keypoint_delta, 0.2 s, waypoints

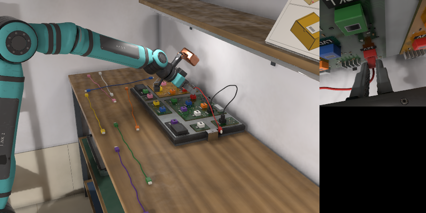R 132 547 1365, 70 67 27, -36 0 93, 13. Base. Camera 616, 0 41 91, 100 1 0

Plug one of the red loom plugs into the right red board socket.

R501501501504503483492503515 B500500500
